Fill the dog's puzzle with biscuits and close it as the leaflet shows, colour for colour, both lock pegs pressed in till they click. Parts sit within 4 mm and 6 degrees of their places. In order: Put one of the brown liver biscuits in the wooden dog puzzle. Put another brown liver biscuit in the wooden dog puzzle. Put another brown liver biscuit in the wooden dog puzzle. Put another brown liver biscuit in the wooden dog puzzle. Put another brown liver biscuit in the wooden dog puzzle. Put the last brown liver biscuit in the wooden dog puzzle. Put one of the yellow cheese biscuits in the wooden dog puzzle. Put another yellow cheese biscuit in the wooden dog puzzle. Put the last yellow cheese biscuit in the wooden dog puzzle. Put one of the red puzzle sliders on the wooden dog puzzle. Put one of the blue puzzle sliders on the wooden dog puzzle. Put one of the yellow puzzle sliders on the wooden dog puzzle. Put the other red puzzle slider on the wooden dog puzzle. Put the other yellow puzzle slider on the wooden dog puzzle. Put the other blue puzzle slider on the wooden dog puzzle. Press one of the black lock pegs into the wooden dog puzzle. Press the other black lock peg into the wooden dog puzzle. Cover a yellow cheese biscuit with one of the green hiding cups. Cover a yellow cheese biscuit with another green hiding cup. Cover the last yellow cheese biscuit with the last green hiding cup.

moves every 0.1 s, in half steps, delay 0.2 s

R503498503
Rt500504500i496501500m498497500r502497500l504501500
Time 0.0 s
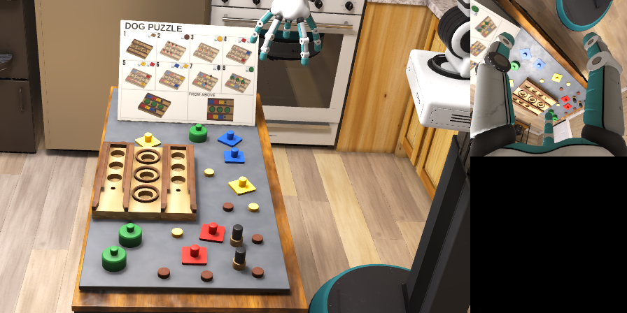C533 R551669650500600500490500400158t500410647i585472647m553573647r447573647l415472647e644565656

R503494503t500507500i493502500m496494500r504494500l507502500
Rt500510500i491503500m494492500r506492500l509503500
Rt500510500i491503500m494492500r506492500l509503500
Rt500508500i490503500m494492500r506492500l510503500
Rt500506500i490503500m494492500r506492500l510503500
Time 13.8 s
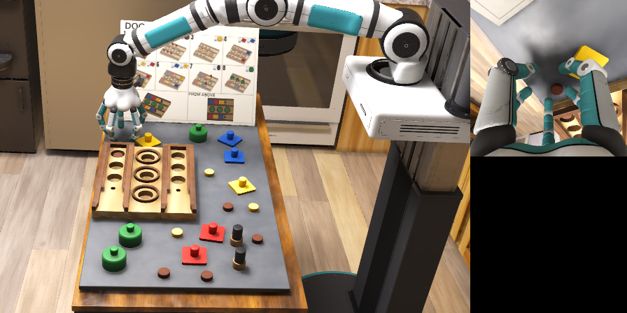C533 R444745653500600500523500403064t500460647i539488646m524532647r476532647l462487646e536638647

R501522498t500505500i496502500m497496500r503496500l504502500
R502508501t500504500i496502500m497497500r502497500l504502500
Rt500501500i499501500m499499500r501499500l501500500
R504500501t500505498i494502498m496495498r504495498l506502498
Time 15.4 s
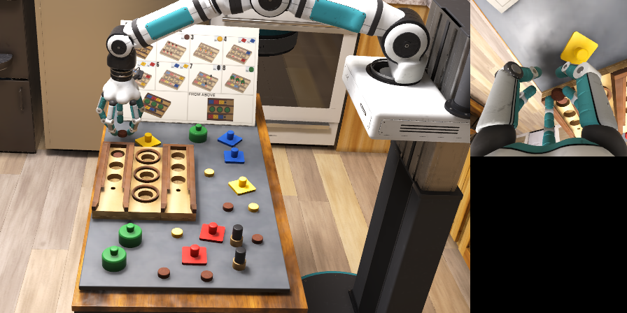C533 R444735646500600500523500403053t500468647i531490646m520530648r480530648l469490647e537630643

R503514412r501498499
R504526426m498497499r502498499
R503528452r502498499
R503524476r502498499
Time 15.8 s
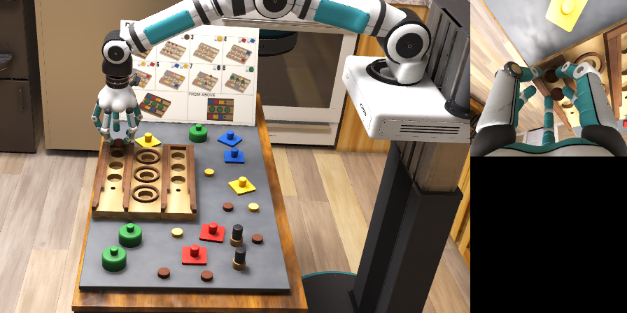C533 R444732629500600500523500403052t500468647i531490646m520529647r480528648l469490647e538629634

R502514491m498498499
Rr502498499
hold
Rm498499499
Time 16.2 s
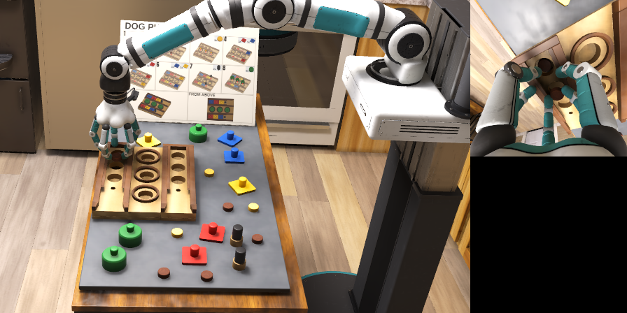C533 R445739619500600500523500403050t500468647i531490646m520527647r480527647l469490647e537633630

hold
hold
hold
hold
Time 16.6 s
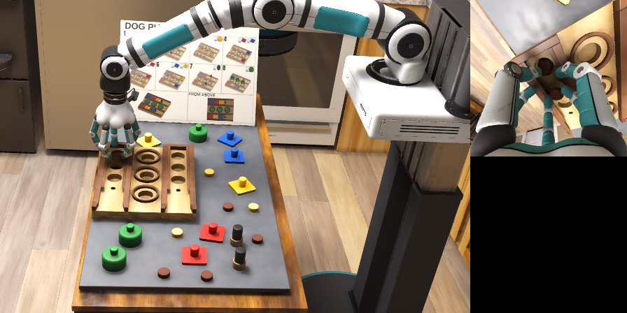C533 R445739619500600500523500403049t500468647i531490646m519526646r480526647l469490647e537633630

R502498504
Rm498500500r503500500
R503498503
hold
Rm498500500r503500499
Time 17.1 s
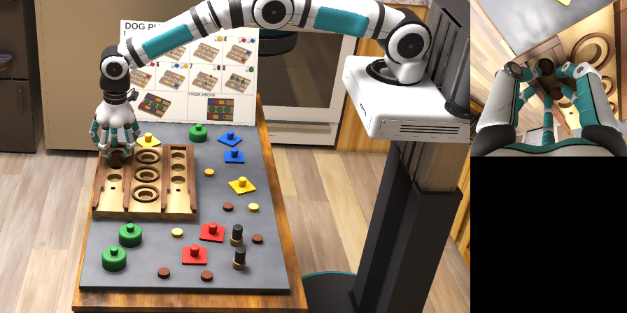C533 R444739619500600500523500403049t500468647i531490646m519526646r481526647l469490647e537633630

hold
Rt500496500i503499501m500503500r500503499l496499500
R502500501t500493499i507498500m502506499r497507499l493498500
Rt500493500i507498500m503508499r496508499l493498500
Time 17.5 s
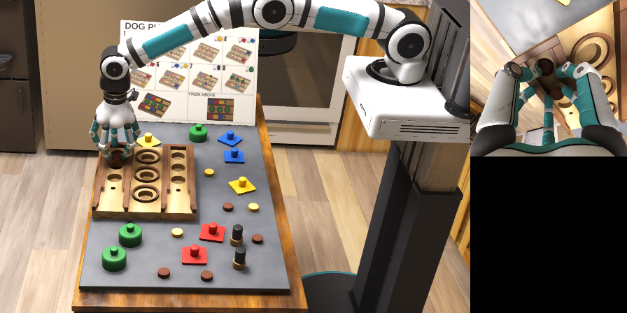C533 R445739619500600500523500403049t500468647i531490646m520526647r481526647l469490647e537633630

R503500503500502500500t500496500m503507499r496507500
Rm502502500r498502501l498499500
Rm501499501r499499501
hold
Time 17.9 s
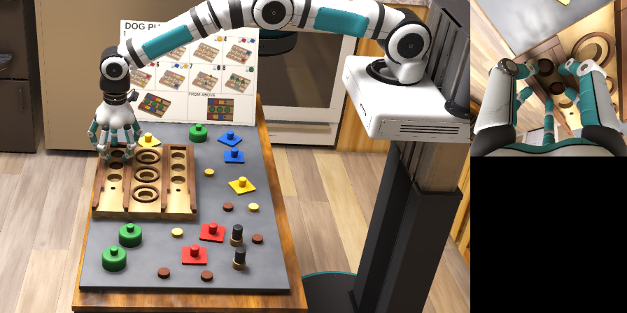C533 R444739619500600500523500403064t500461647i537488646m522533646r478533646l463488647e537634630

hold
R502498501m500499500
hold
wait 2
R509492487t500502500i498500500m499498500r501498500l502501500
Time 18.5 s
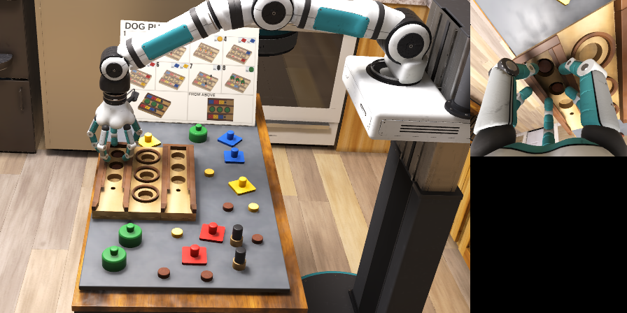C533 R444739619500600500522500403064t500460647i538488646m523533647r477533647l462488647e537634630

R516486466t500506500i495501500m497495500r503495500l505502500
R527484442t500509500i492502500m495493500r505493500l508503500
R535482424t500511500i490503500m493491500r506491500l510503500
R540484412t500505500i491503500m497496500r503496500l505501500
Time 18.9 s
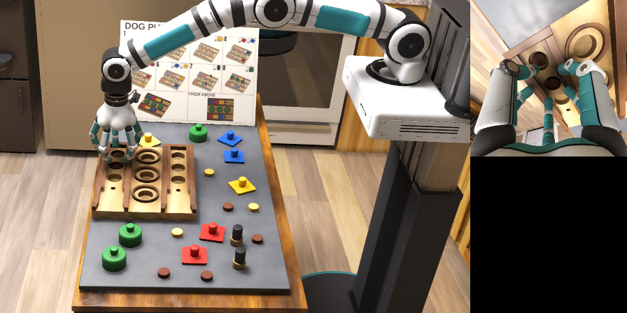C533 R446738614500600500522500403057t500464647i535488646m522530647r478530647l465489647e538632628

R544486405t500505500i496502500m497495500r503496500l505501500
R543490402t500502499m498498499r502498499l502501499
R543492402t500505498i495502497m495494497r504494497l507502497
R543494402t500501500i498500500m499499500r501498500l502501500
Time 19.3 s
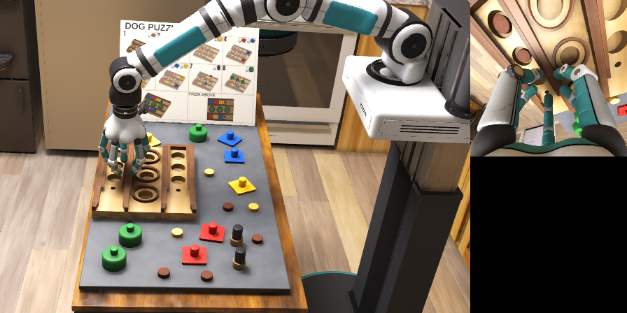C533 R455735594500600500522500403041t500473647i527491646m517523647r483523647l472491647e541624619

R543496402t500502500i496501499m498497499r502497499l503501499
R542498404t500504499i494502498m496495498r504495498l506502498
R542498404t500499501i501500501m500500501r500501501l499500501
R543502402m502503502
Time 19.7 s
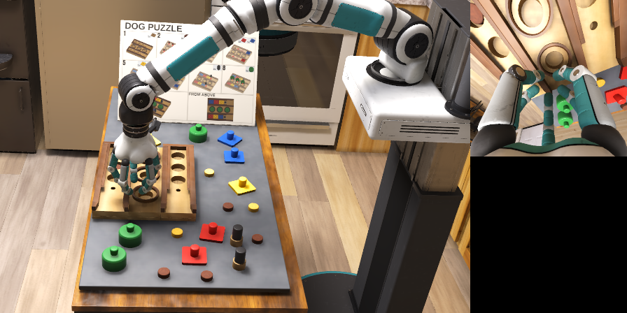C533 R464735572500600500522500403033t500475646i523492645m514520646r485520645l476492645e546621609

R543504402m503504502
R543508402
R542510404
R542514404
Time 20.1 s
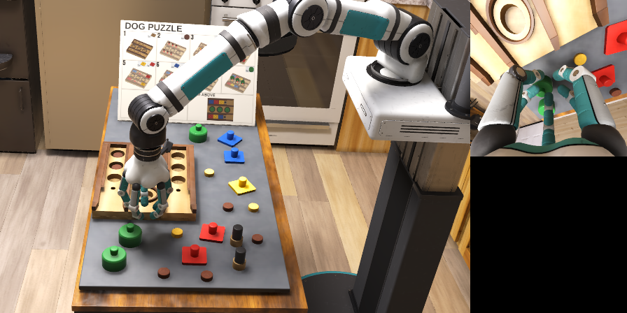C533 R473735550500600500522500403035t500474647i525492646m515521647r485521646l475492646e550623598

R542520407
R538526414
R534528426
R526526446
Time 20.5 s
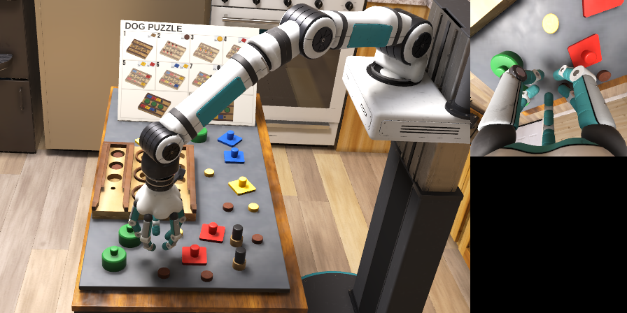C533 R482740529500600500523500403036t500474647i525492647m515521647r485521647l475492647e555631588

R516520466
R509510487
R504502498
hold
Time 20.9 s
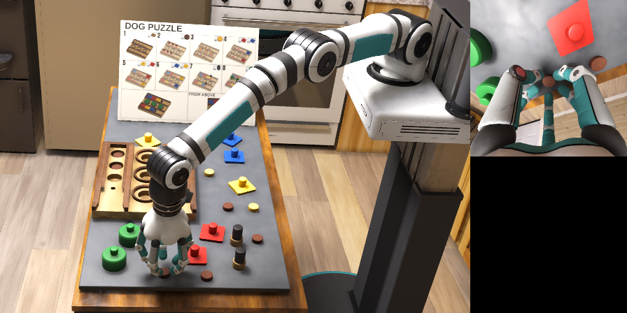C533 R487745518500600500522500403036t500474647i525492647m515521647r485521647l475492647e557643582

hold
R502510504500498500500t500503500i498500500m499498500r501499500l502500500
R500522503t500506500i495501500m497495500r503496500l505501500
R502520504
R503506503t500506500i495502500m497495500r503496500l505502500
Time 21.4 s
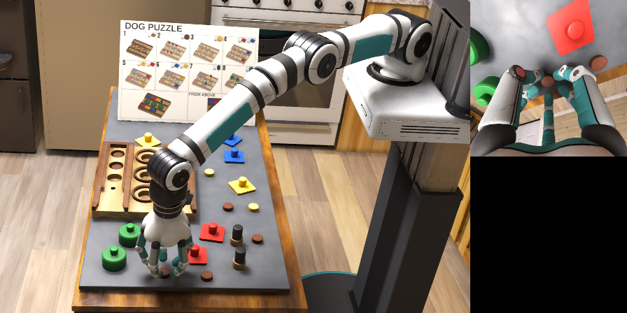C533 R487746518500600500523500403035t500475647i525492647m515521647r485521647l475492647e557644581

R503500503t500506500i495502500m496495500r503496500l505502500
Rt500506500i495502500m496495500r503496500l505502500
Rt500501499i495502500m499499499r500499500l501500500
R502498504t500504498i497501498m497496497r502496498l503501498
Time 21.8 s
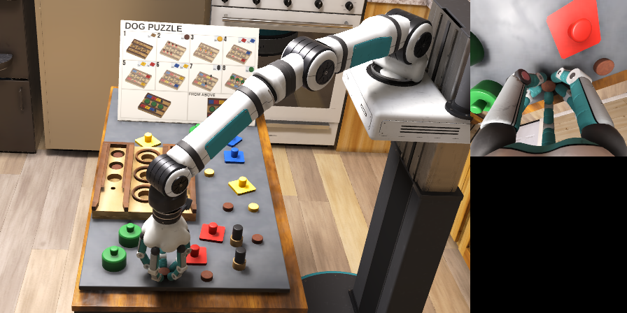C533 R487750518500600500523500403023t500482647i519494647m512516647r488517647l481494647e557648581

R498486511t500508496i493502496m494492495r505492496l508503496
R492472525t500510495i491503494m492490494r507490494l511504494
R483456544m493490494
R476450561l510503495
